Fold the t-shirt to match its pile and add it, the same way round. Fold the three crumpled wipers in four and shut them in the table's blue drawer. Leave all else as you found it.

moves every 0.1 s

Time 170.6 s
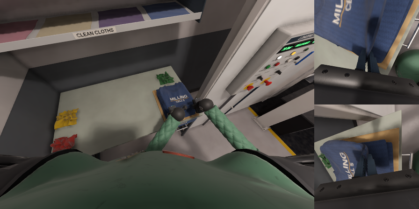C558 R578696368491587548530548418007e646654233 L530696351491588547530548417007e459682230 E500558

R503505491494496506500e510492500 L503504491494496505500e506500516
R502503493494496506500 L501504492494496506500e499501523
R500501495 L499502495e499501518
Le502500509
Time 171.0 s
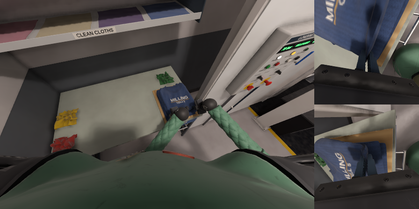C558 R579698365482589541530545416007e649652233 L531698348482589541530545416007e459683236 E500558

L499499498499500500500
R500498498499499500500
hold
hold
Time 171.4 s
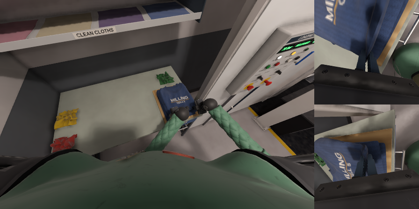C558 R579698365481590540531544416007e650651233 L531698348482590540530544416007e459683236 E500558

hold
hold
L499499499
R499498499
L499499499
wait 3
R499500499499500501500 L499500499499499501500
